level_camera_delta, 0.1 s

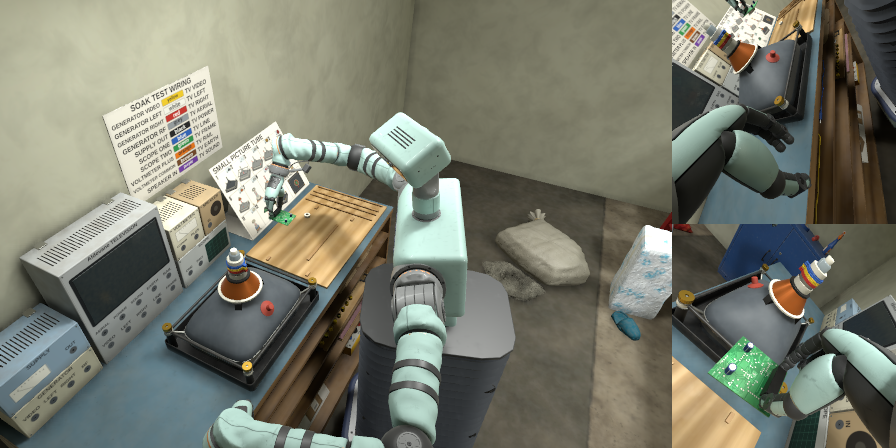R -186 858 1117, 0 100 1, -46 1 -89, 17, tips 13 19 104, 13 60 105, 5 37 53. L -177 915 443, 1 100 0, 22 0 -97, 36, tips 13 -15 104, 20 -63 106, 6 -64 105. Base. Camera 1868, 0 63 78, 100 0 0

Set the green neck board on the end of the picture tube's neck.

R484469455499500501485t501516496i502484496m500500500 L500500500500500500500t500500500i500500500m500500500
